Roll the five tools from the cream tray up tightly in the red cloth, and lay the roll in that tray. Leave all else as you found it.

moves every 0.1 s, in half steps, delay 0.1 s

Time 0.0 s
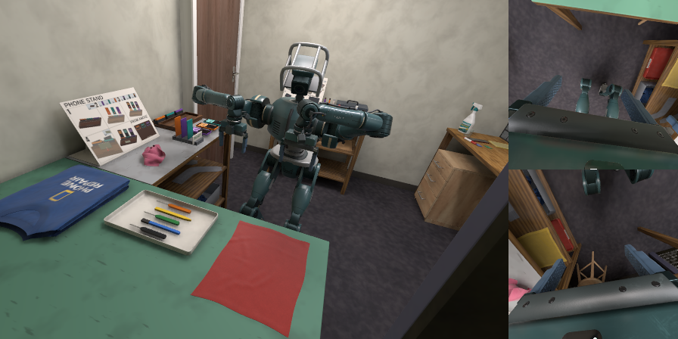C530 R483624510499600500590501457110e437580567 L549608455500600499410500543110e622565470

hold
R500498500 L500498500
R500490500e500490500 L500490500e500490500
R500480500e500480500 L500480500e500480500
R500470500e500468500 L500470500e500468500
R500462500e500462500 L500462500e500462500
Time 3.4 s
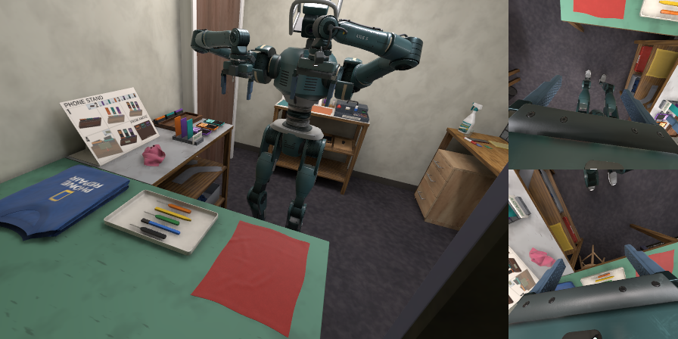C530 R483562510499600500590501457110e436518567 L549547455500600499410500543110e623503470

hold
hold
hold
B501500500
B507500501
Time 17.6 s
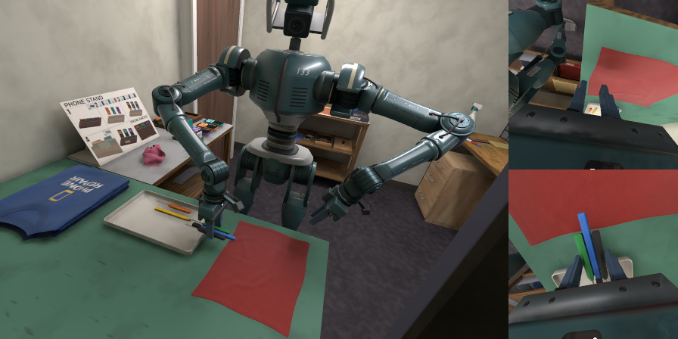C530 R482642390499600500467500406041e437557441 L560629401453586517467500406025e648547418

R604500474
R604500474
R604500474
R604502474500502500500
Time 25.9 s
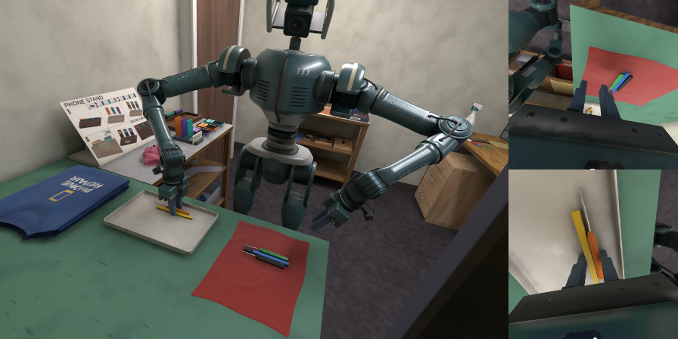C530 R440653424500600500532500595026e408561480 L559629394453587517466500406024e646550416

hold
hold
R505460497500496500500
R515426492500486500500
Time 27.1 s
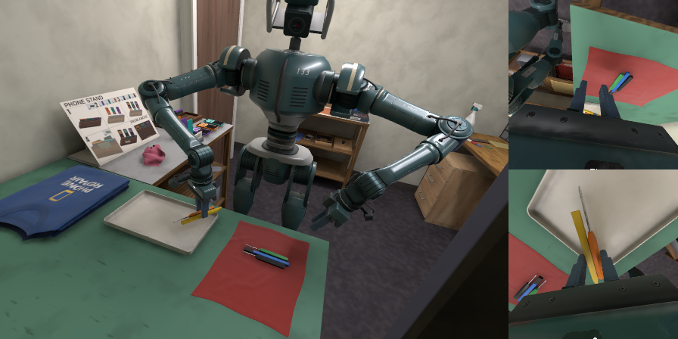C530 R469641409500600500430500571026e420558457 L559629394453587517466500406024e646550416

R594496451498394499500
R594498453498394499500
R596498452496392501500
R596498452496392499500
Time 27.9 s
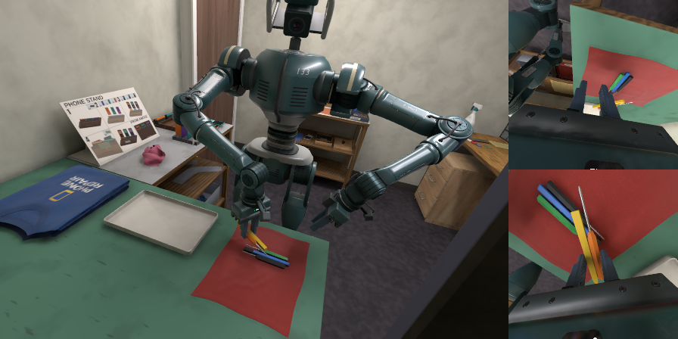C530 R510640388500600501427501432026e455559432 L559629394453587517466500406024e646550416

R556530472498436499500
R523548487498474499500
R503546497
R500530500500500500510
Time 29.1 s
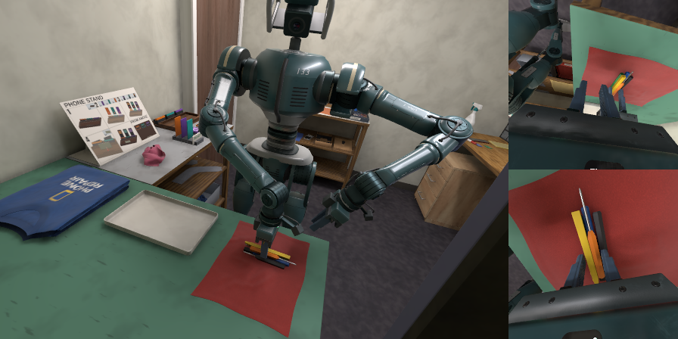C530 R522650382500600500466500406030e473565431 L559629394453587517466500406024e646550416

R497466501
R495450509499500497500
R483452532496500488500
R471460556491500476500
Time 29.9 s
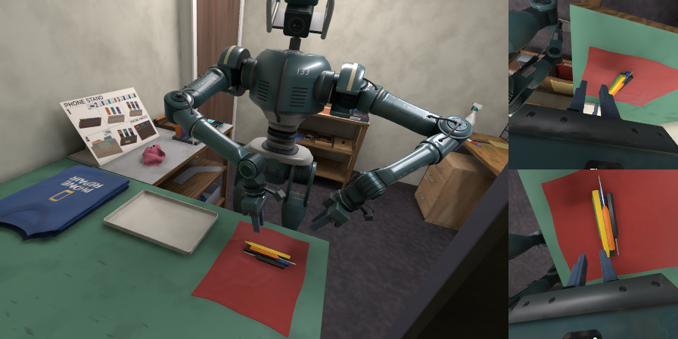C530 R514636396521597492466499406024e442558438 L559629394453587517466500406024e646550416

R462470576489500465500
R466472571490498467500e413496591
R478482545494498479500
R492494516
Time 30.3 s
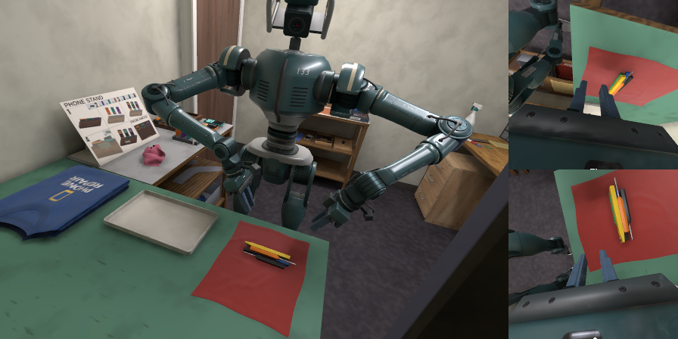C530 R506630411544588484466499406024e421558456 L559629394453587517466500406024e646550416

hold
hold
R497536503 L496534505
R495572509 L492570510e480524483
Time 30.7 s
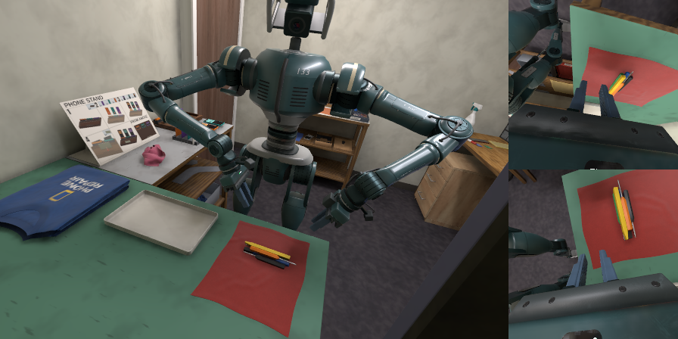C530 R506629413547587483467500406024e418558459 L559629394453587517466500406024e646550416

R494590511 L491590514502500501500e475534481
R494584506 L492584510e474534483
R494566504 L495566509
R497544501500502500500 L498544506
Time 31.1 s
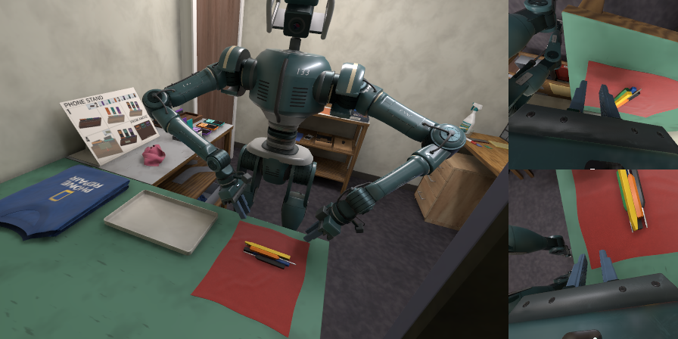C530 R504645415547587484467500406024e421566460 L558645397453586518466501406024e641556413

R500530500 L499530502
R500524500 L500524500
R500514500 L501514498
R500506500
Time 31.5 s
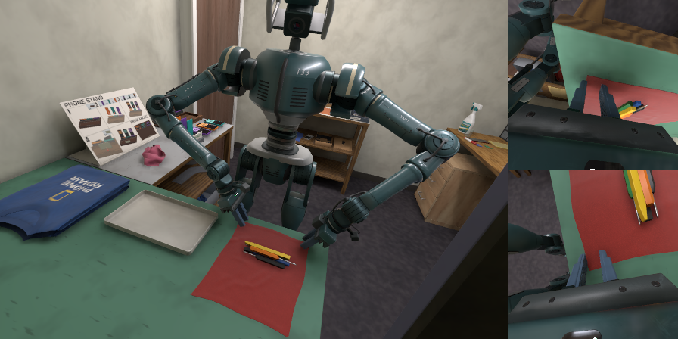C530 R504653416547587484466501406024e423570461 L557653397453586518466501406024e638560412

L500508500
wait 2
R498506499500500500500
R498510499
hold
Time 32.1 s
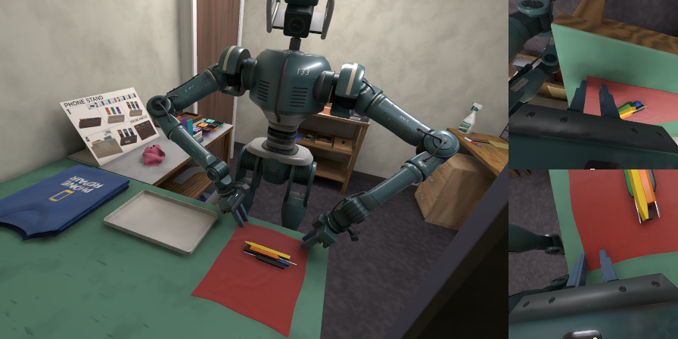C530 R504654416547586483466500406024e423571461 L557653397453586517466500406024e638560412

hold
R500506500502500501496 L500506500500500500496
R500504500
L502506501501500498496
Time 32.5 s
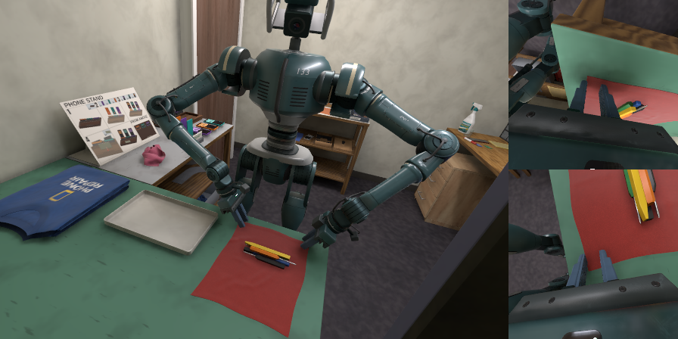C530 R504654416548586483466500406023e423571461 L557653397452586517466500406020e638560412

R499504502502500501496
L501506503501500498496
R499504502499500502496
L501506503503500499497
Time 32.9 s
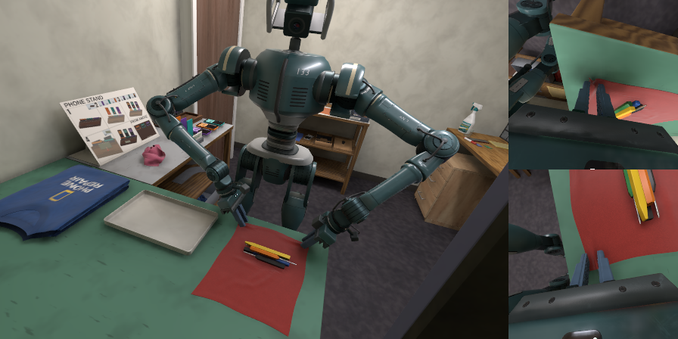C530 R504654415548586483466500406017e423571461 L557653397453586517466500406014e638560412

R499504502502500501497
hold
L501506503500500500500
hold
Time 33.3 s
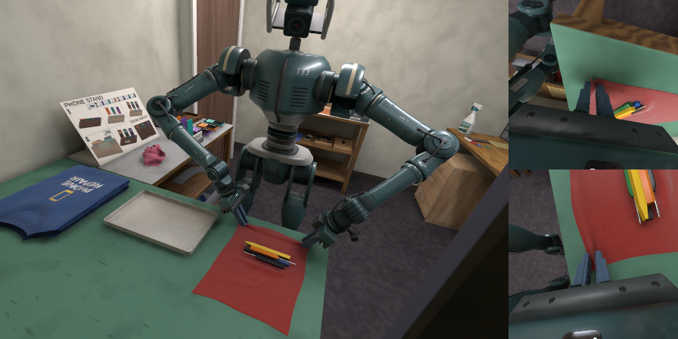C530 R504654416547586483466500406010e423571461 L557653397453586517466500406011e638560412

R498502499500500500497 L501506503501500498497
L501506503501500498500
R500502500500500500503 L502504501501500498497
hold
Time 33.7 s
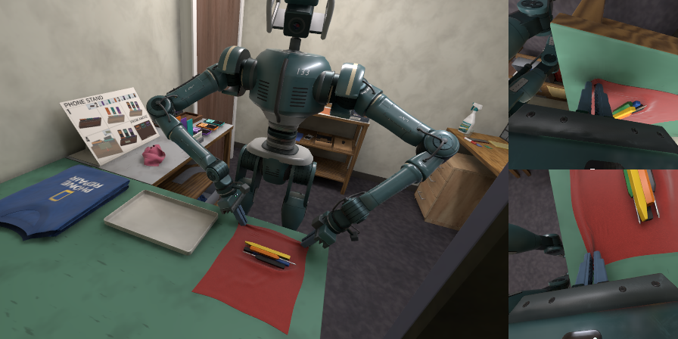C530 R504654415548586483466500406005e423571461 L557653397453586517466500406007e638560412

L502506501500500500506
R497502501502500501497 L502504501500500500497
L502504501500500500497
L502504501501500498497
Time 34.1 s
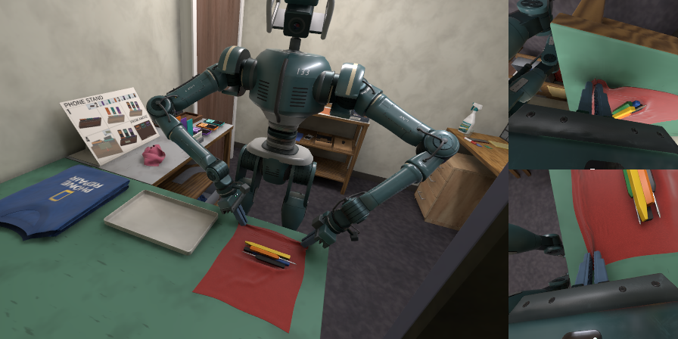C530 R504653416548586483466500406002e423571461 L557653397452586517466500406006e638560412

R500502500
hold
hold
L502504501500500500505
hold
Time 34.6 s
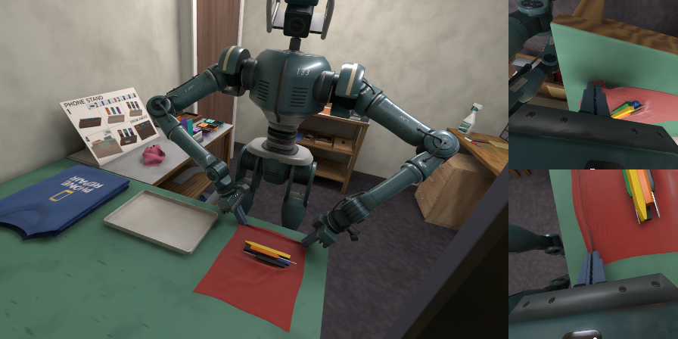C530 R504654416547586483466500406002e423571461 L557653397453586517466500406002e638560412

hold
R493480477 L495482477
R484460453499500502500 L488462454
R480454434 L481454437
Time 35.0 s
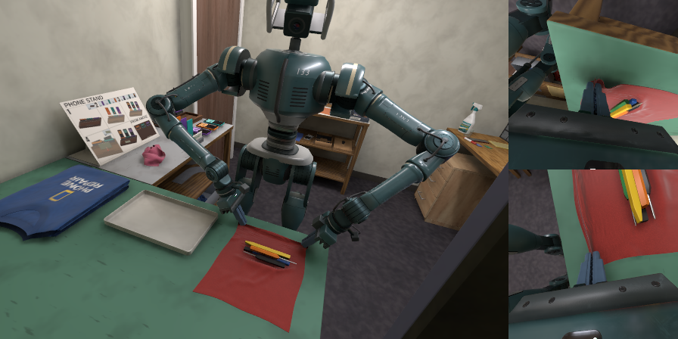C530 R503651413547587483466500406002e423570460 L557650394452586517467500406002e638560412

R480464434 L479464432
R477472429e513478473 L477474429
R477482425 L476482427
R475494422 L477494425
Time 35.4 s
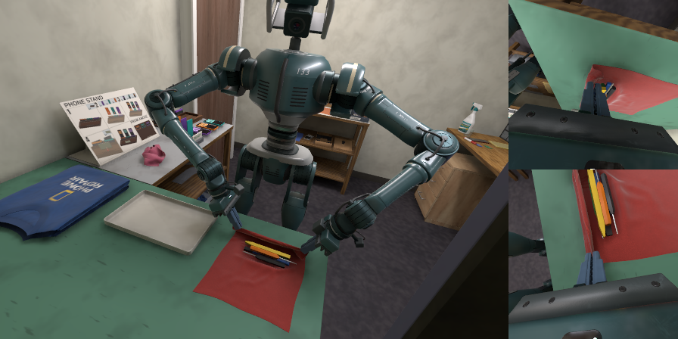C530 R499644398547587483466500406002e424564456 L552643380453586517467500406002e634559407

R476510427 L476508427
R477522435 L477520435
R482530447 L482530447
R487536462 L487536462
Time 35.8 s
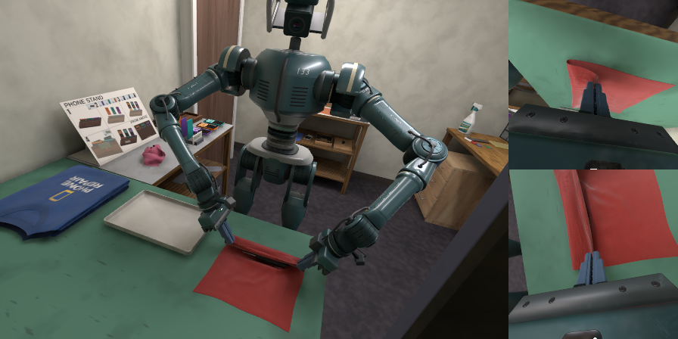C530 R494646384547587484467501406002e430566451 L547645366453586517466501406002e624562402

R490536473497500501512 L492538474498500499512
R494524487 L496524486
R497508495
L500500500
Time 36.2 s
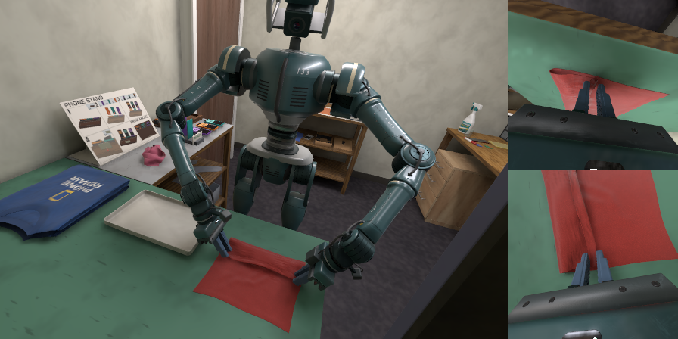C530 R492652379547586483467500406014e435571449 L546651361453586517466500406014e616567400

hold
hold
hold
R492480497498500493540 L504480495504500508540
R489460501495500484540 L509460492507500517540
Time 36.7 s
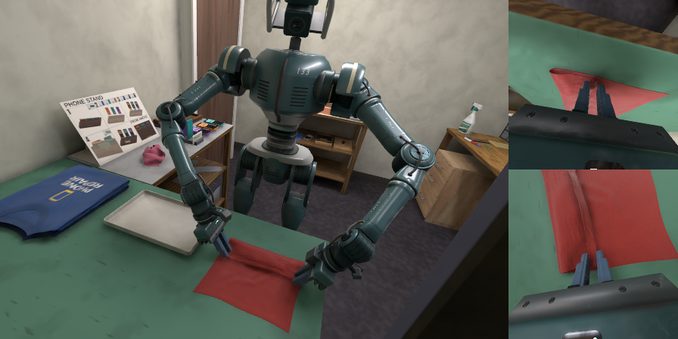C530 R492652380547587483467500406014e435571449 L546651361453587517466500406014e617567400

R490460516490500473540 L517460506510500527540
R499470534488500466540 L521472526513500532540
R501476542489502465540 L526478536514500534537
R501478540488502466500 L526478534512500534500
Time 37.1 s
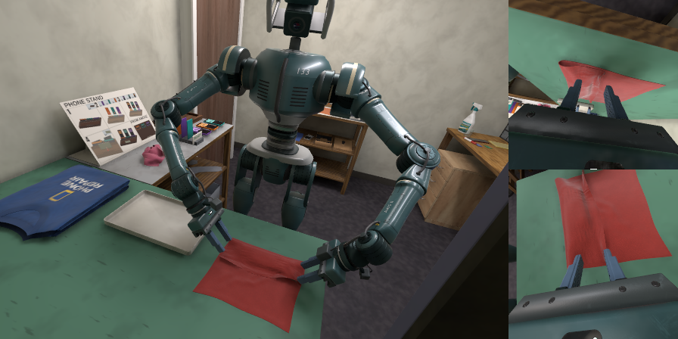C530 R491645383561576478467500406043e428573457 L549644363439576522466501406046e623568403

R499486527492500478500 L518486521508500522500
hold
hold
L497502501500500500500
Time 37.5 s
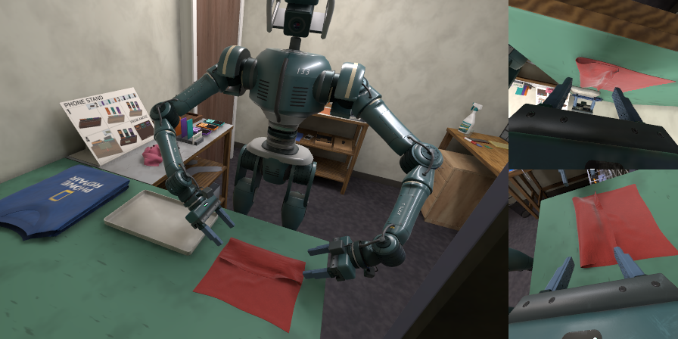C530 R491642389572564474466500406074e424577466 L553641367428564526466501406074e628569408

L499500502
hold
hold
hold
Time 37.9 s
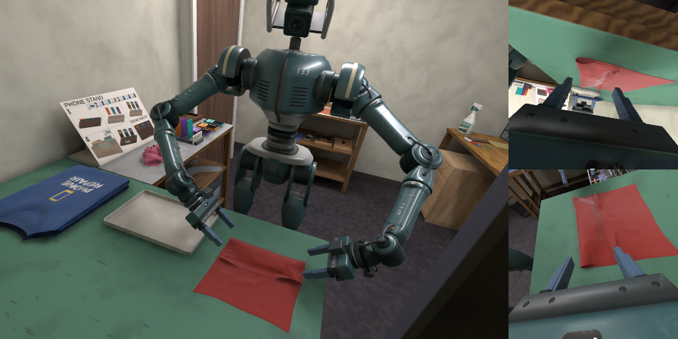C530 R491642388572564474466500406074e424577466 L552641367428564526466501406074e628569408

R521530501 L490530509
R538558500 L481558519e477526499
R536562499 L482564517e473528497
R518544498500500500487 L489544507500500500487
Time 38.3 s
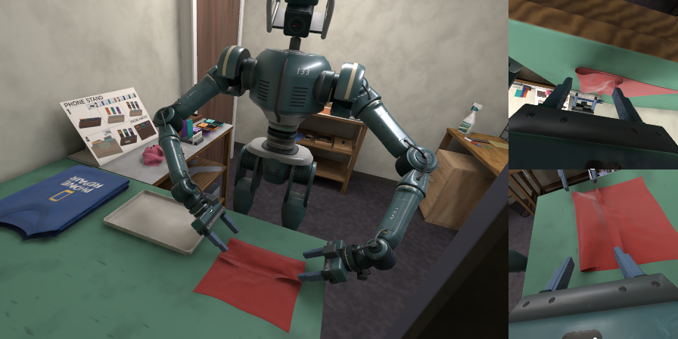C530 R496649389572564475467500406074e427581465 L550649370428564526466501406074e626572408

R507524498 L495522503
R504508499500502500477 L496512505500500500490
R504506501 L497510508501500498490
R503506503502500501490 L497510508503502497490
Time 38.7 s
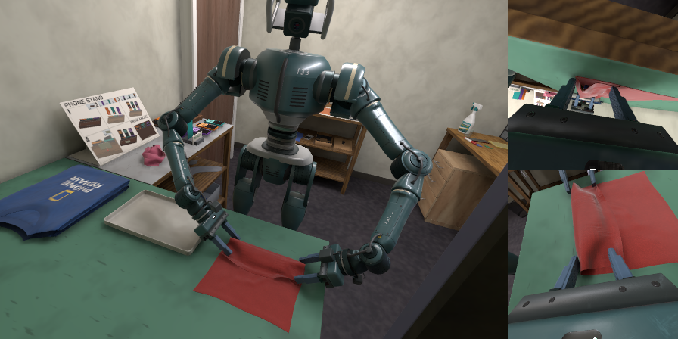C530 R498653388572564473466499406049e431584464 L549652370427564525467499406063e623575408

R503506503502498501490 L497510508503502497490
R505506504502498501490 L499510508503502497490
R505506504502498501490 L499510510503502497490
R505506504504500501490 L499510508503502497490
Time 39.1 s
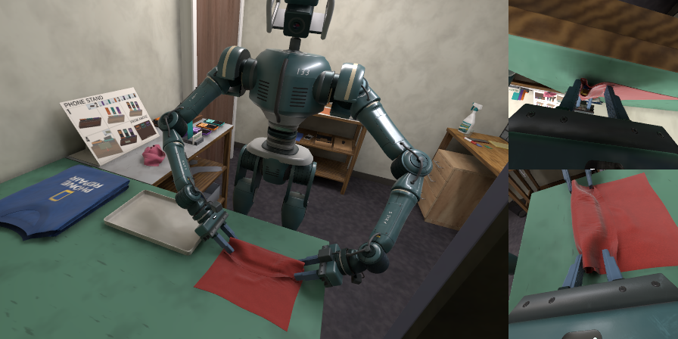C530 R498653387572564473466499406030e431584464 L548652370427564525467498406042e623575408

R505506504504500501490 L499510510505502497490
R505506504502498501490 L499510510505502497490
R505506504502498501491 L501510511503502497490
R505506504502498501493 L501510509503502497490
